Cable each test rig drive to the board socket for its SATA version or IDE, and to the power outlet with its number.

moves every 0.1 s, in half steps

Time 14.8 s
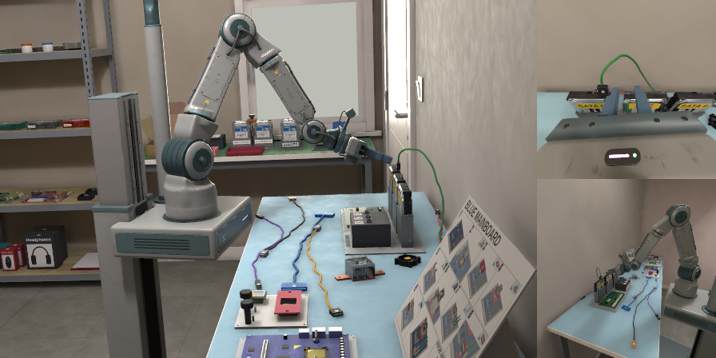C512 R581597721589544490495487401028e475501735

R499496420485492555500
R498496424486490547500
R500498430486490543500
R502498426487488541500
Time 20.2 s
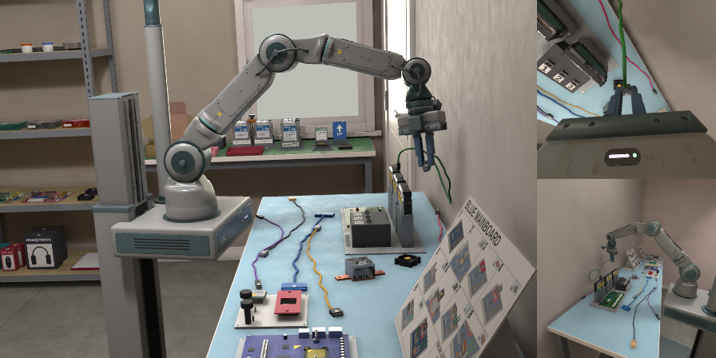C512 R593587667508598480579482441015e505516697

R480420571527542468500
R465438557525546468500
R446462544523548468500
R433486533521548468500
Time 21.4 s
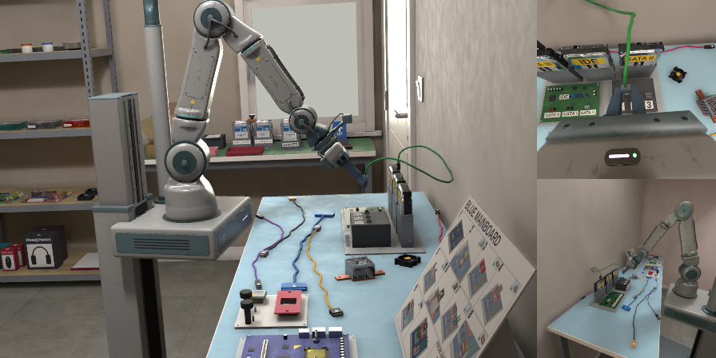C512 R557607693568573491491496400015e464492704

R502572528510500477500
R513556515505498486500
R513534507502498494500
R508516503
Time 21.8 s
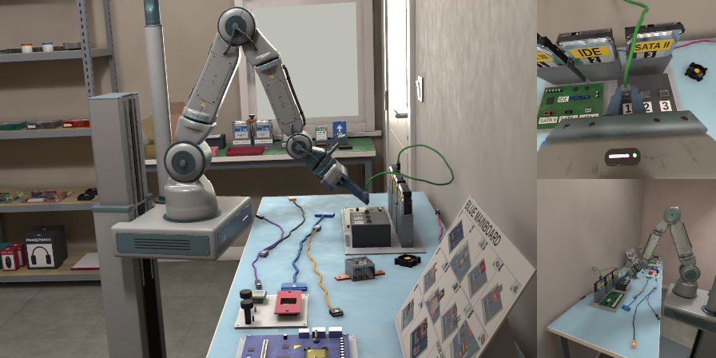C512 R559617696574567494492500400015e479497701

hold
hold
hold
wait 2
R500506500
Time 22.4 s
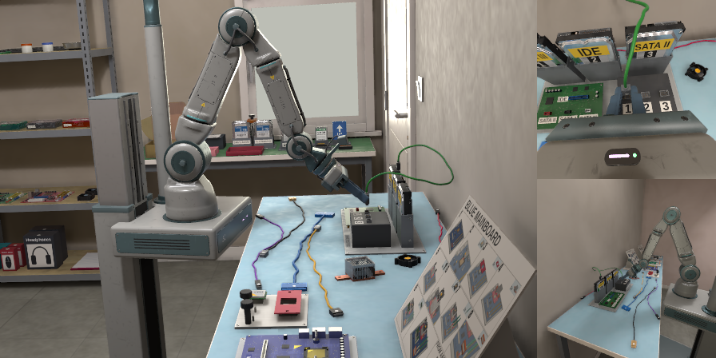C512 R559617696574567494492500400015e480498701

R500514500
R500516500
R500516500
R498512502
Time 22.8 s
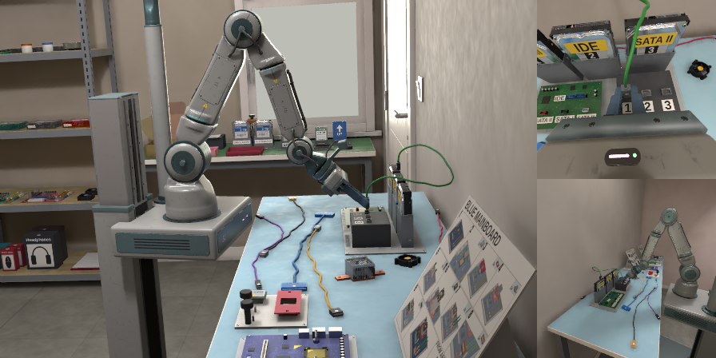C512 R559621696574567494492500400015e483499701

R500510500
R500510500
R500510500
R498514500
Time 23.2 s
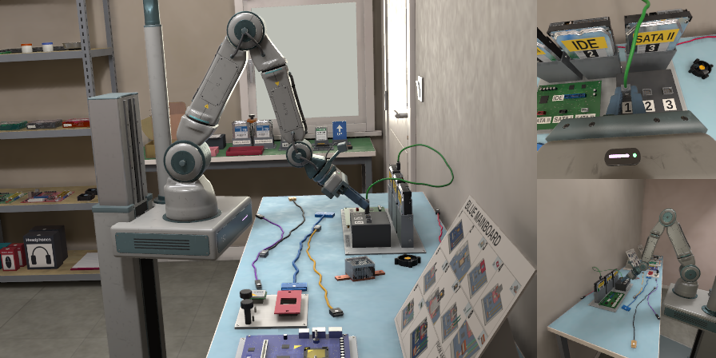C512 R559622696575566494492500400015e485501701

R498520500
R500526500
R500530500
R500528500
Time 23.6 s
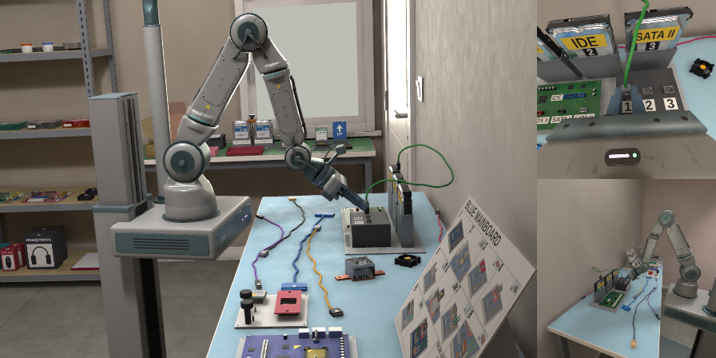C512 R559623696576564494492500400015e487502701

hold
hold
R500518500
R500510500
R500504500
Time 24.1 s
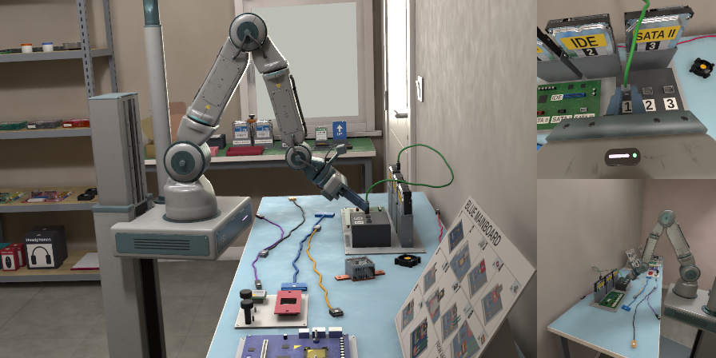C512 R559623696575566494492500400015e487502701

R500496500
hold
hold
R500500500
hold
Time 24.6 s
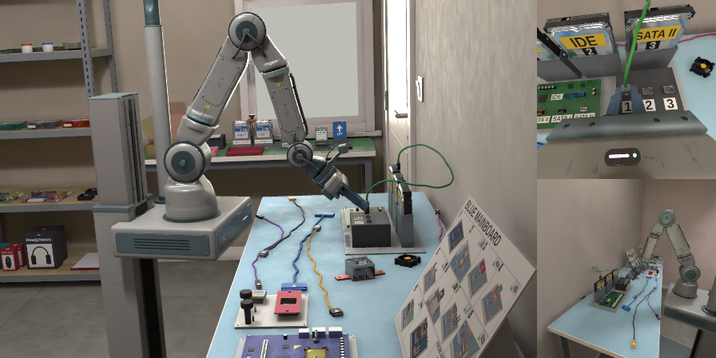C512 R559623696574567494492500400015e486501701

hold
hold
R500500500500500500510
R500500500500500500507
R498498500
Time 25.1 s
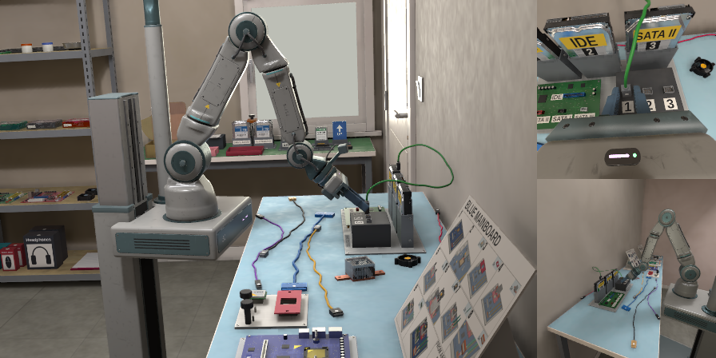C512 R559623696574567494492500400024e486501701

R492488497501504506500
R482476495505508514500
R472484494510514525500
R462502493515520533500
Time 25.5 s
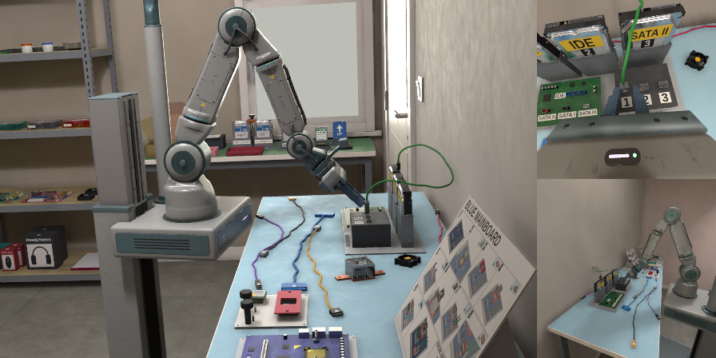C512 R555620695566574493486503401022e478497702

R458516497521526540500
R452522498522534544500
R452522502525538542500
R455522508527540538500
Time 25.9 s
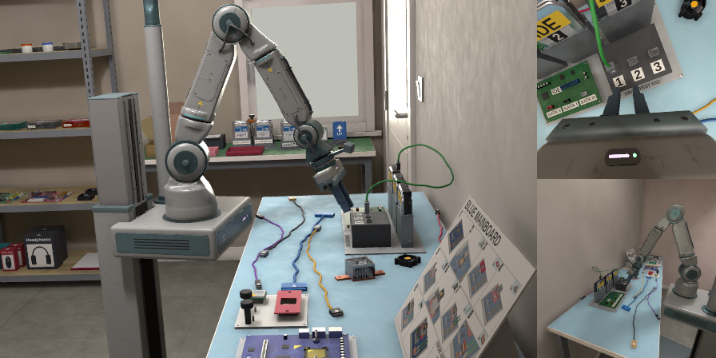C512 R546624695539592494461511409022e476496705

R457520510527544536500
R461518515527544534500
R464514521530544531500
R466512521530546529500
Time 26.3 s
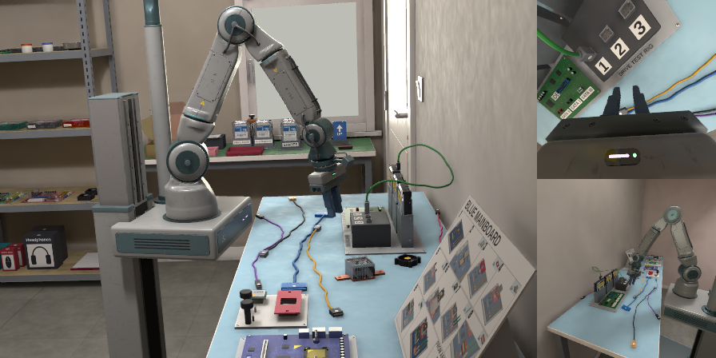C512 R537628698514599506430514430022e479498707

R470508524532548527500
R473506530532548527510
R475506530534546523500
R479504530535546519500
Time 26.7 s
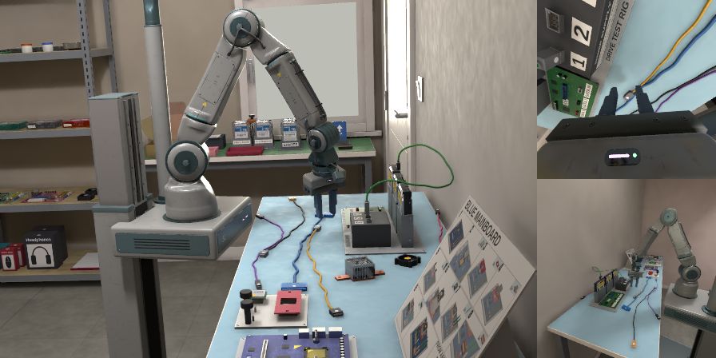C512 R531629704501596527408511462032e483500704

R481502533537546517500
R483500535539546515500
R487500535539546511500
R491500533540546507500
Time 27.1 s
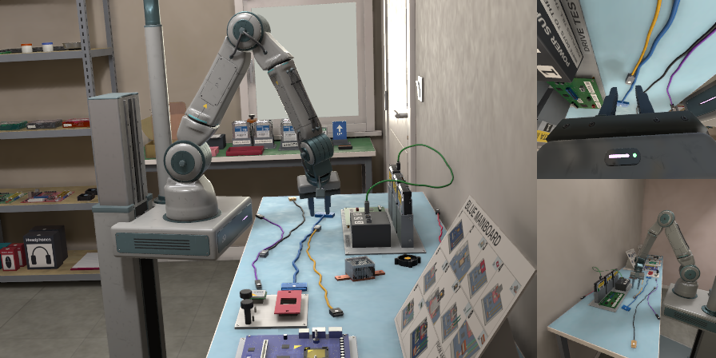C512 R528629712504585552400506499032e486502697

R493502532538542503500
R496506526534536501500
R498518520526528500500
R501530512516518497500
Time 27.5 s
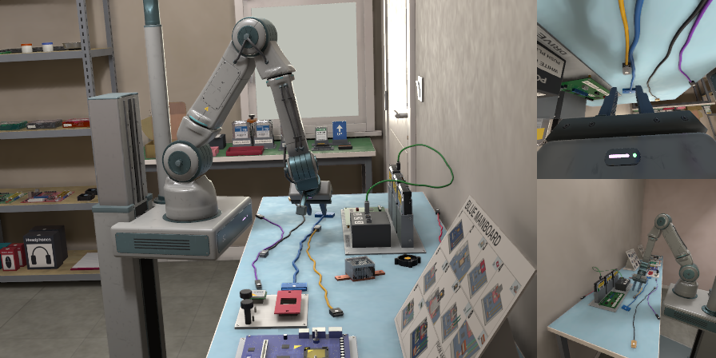C512 R527631717520571568404500527032e491506689

R500528506508510499500
R500514502
hold
hold
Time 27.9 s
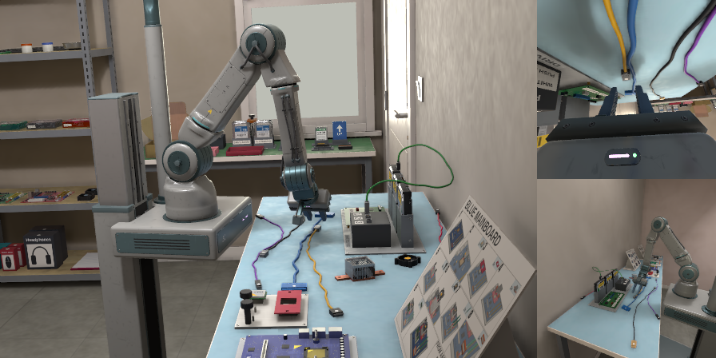C512 R527635718523568569405500532032e495509687

hold
R498518502500500500490
R498534504
R500534502
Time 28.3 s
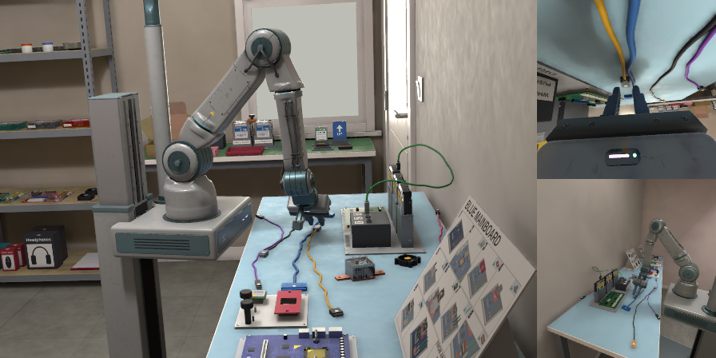C512 R526639719523568570405500532022e498512685

R500524500
R498512500
hold
R498506500498500500478
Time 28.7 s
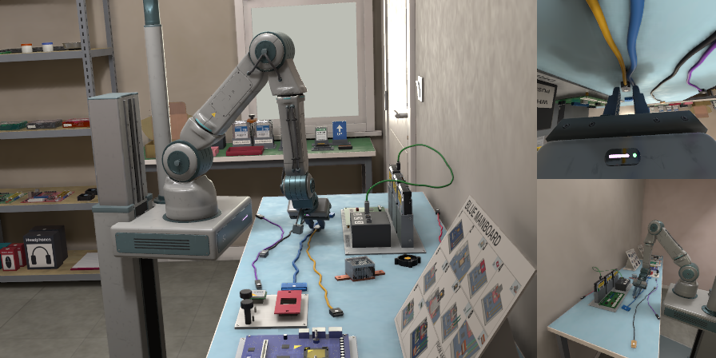C512 R526641719523567570405500532021e501514684

hold
hold
hold
hold
hold
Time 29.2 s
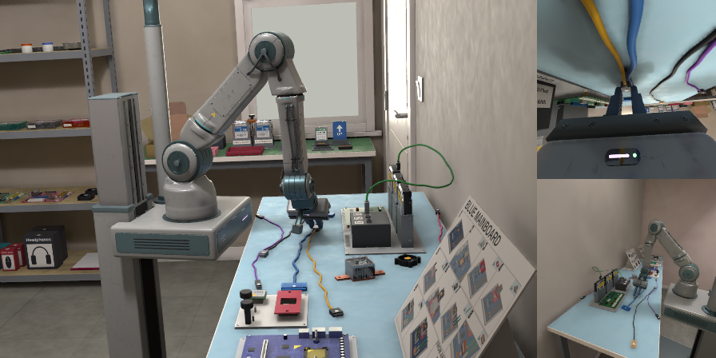C512 R526641719523568570405500531015e500514684

R504484496496498502500
R507458491492494501500
R507430483486486503500
R510414473480478504500
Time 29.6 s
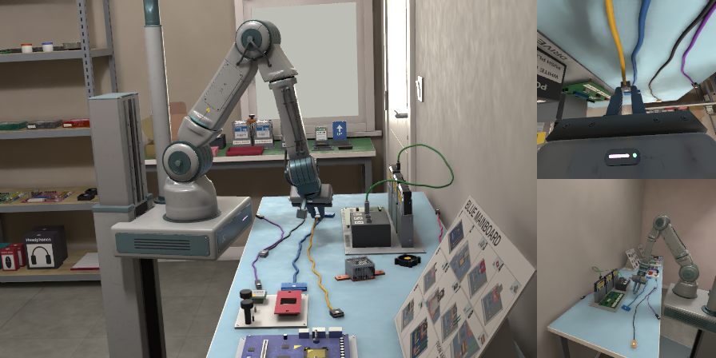C512 R527630716517573566403501524015e492506689

R517402459471470506500
R524396448463462505500
R529394440458458503500
R531398436456458500500
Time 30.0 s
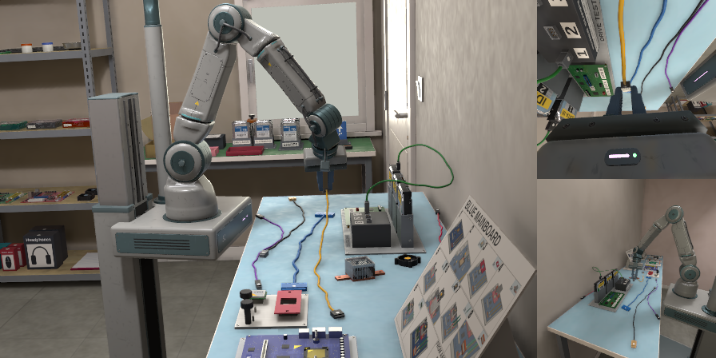C512 R533608705500589545400502496015e474496699

R534400435456458496500
R536402433456458492500
R538404433457458488500
R540408433457458486500
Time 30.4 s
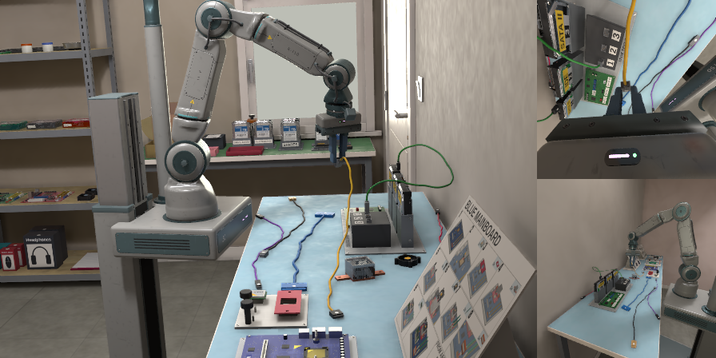C512 R541587690497599514407502465015e466492702

R541418435457460484500
R541428437459460481500
R539448443460460477500
R536470449462460475500
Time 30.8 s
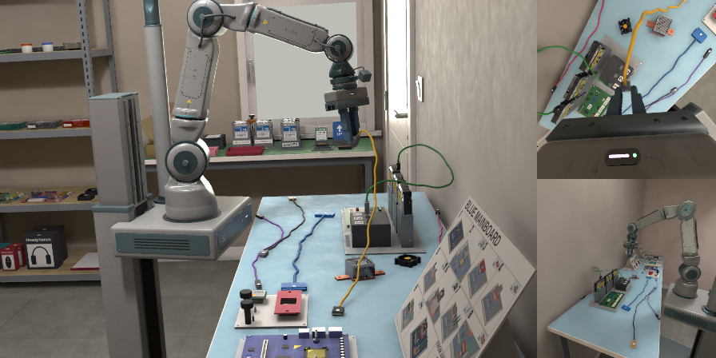C512 R550573677513598485422501438015e460491703

R530504458464458473500
R525536470468456471500
R515570485472456470500
R506594499476454470500
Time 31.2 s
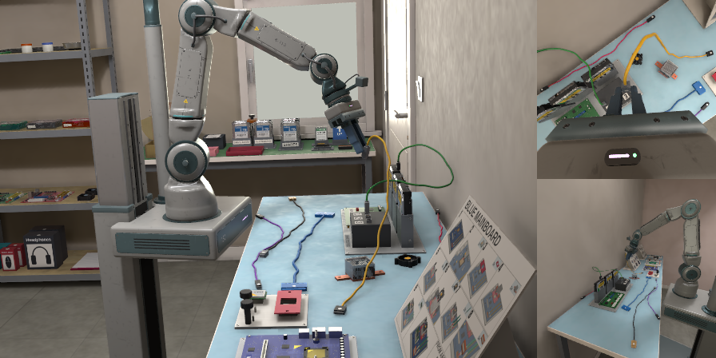C512 R555583671541587472446499416015e455490703

R499610510484448471500
R495616518492446473500
R495612518496452480500
R499600518497458484500
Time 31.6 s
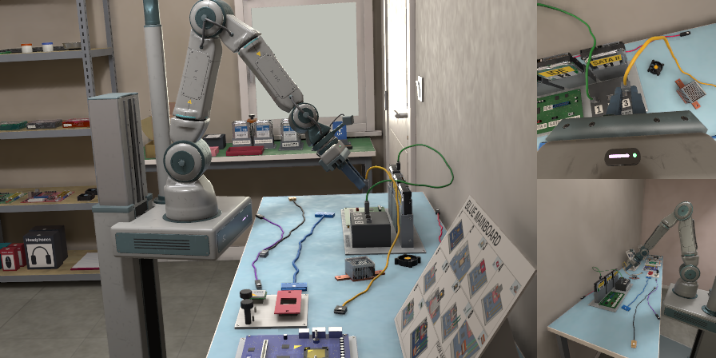C512 R554606675563576487481499402015e463492701

R505582514501470490500
R509562507502484494500
R508538503
R506516500500498498500
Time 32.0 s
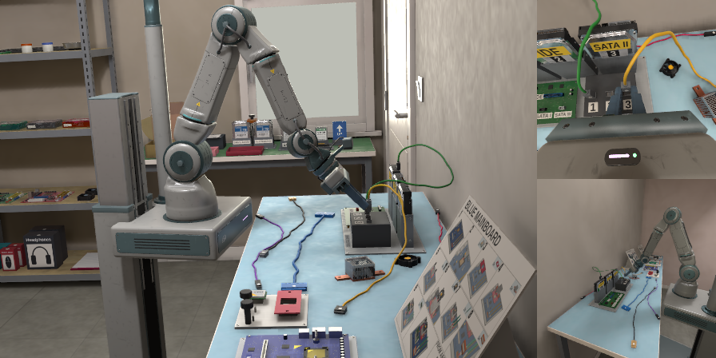C512 R556617676568574495492501400015e477497696

R502504500
hold
hold
hold
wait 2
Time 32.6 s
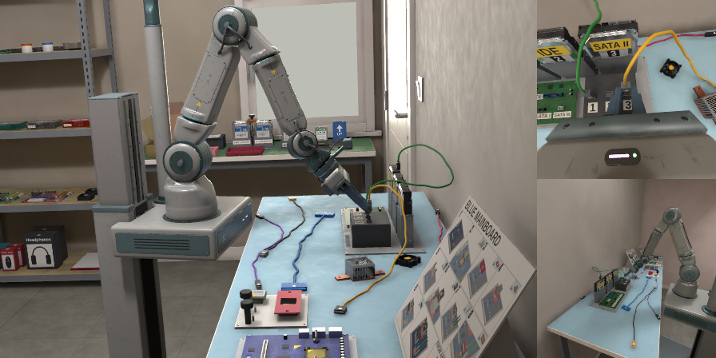C512 R556617676568573495492501400015e478497696

R498506500
R496514500
R496518500498500500500
R496516502
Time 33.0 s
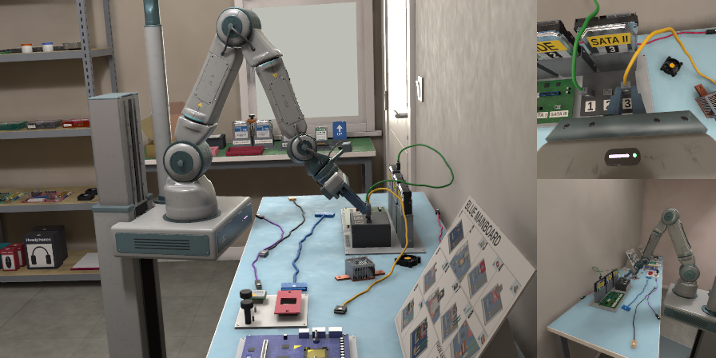C512 R556620676568573495492500400015e480498696

R498512502
R500510500
R500510498
R500510500
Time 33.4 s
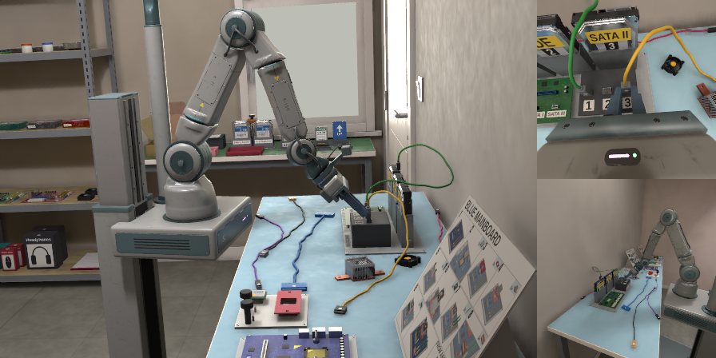C512 R556622676568573494492500400015e482499696

R498516500
R498520500
R498526500
R496530500
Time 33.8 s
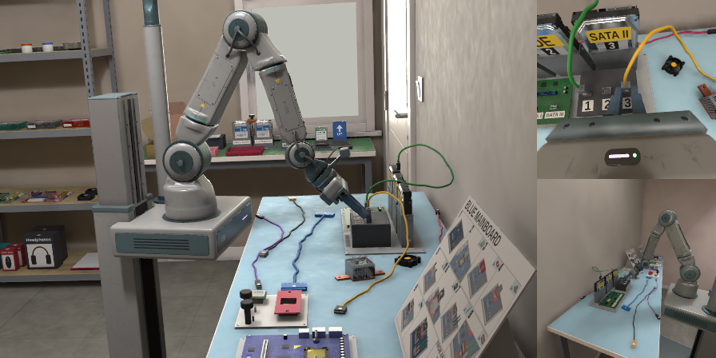C512 R556623676571571494492500400015e484500696

hold
R496524500
R496524500501500508500
hold
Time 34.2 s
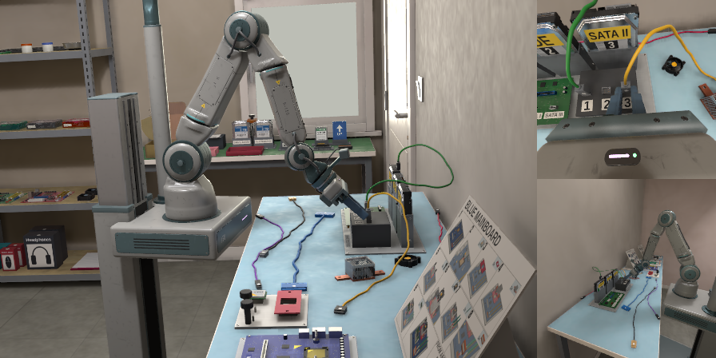C512 R556624676571570495492500400015e485501696

hold
R496516500
R498510500
R498502500
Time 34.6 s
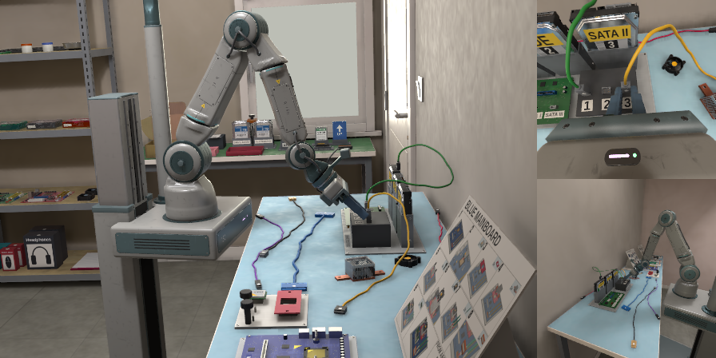C512 R556624676570572495492500400015e484501696

R498496500
hold
hold
R498500500
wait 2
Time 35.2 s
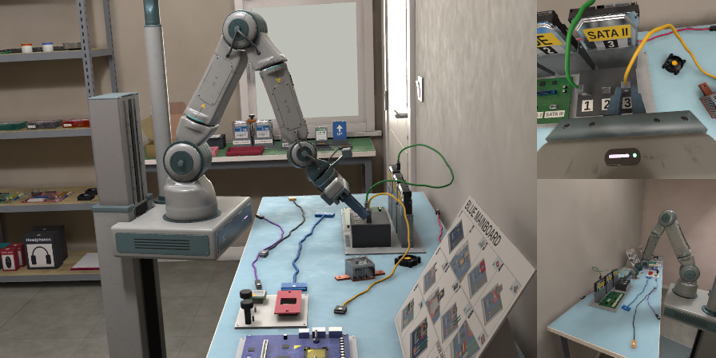C512 R556623676568573495492500400015e484500696

hold
R500500500
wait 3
R500500500500500500510
R500500500500500500508
hold
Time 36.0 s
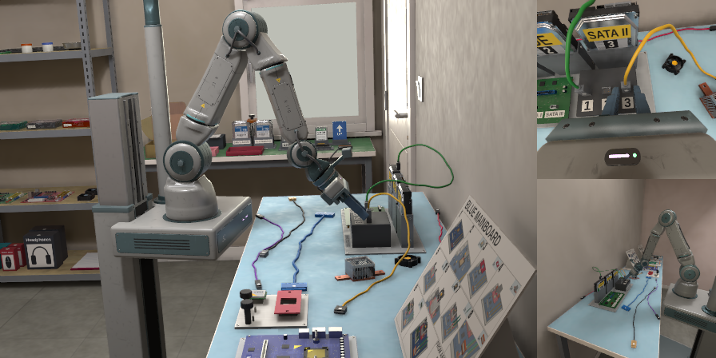C512 R556623676568573495492500400023e484500696

R488490495498500504500
R471476488495502510500
R464476473492506521500
R470492451487508533500
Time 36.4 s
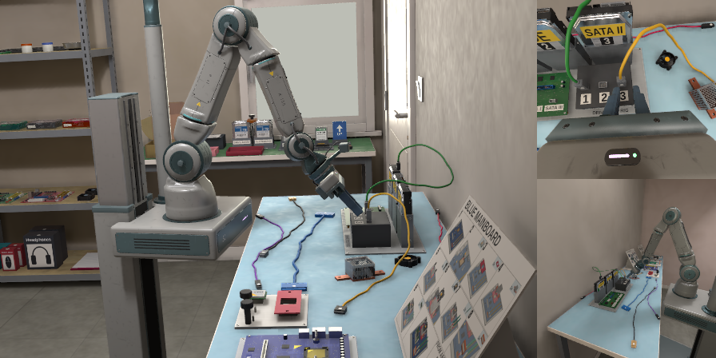C512 R551620673562578491490496401023e477497696

R477508436485504541500
R478514426483498541500
R475514420483492541500
R471516413482482543500e506518428
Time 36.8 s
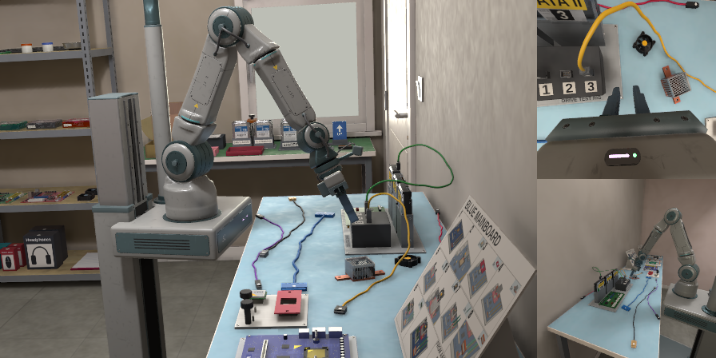C512 R546622658537591480495481402023e475498686

R468520401484472547500e512524429
R466520397486464547500
R468518397488460545500
R468514397488460543500
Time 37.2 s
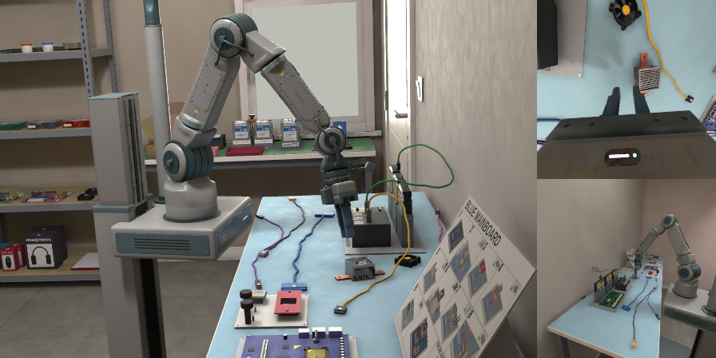C512 R539626636510597476528474407023e478504671

R472512397489458541515
R473508393487458541500
R475506392485458541500
R477506390483458541500
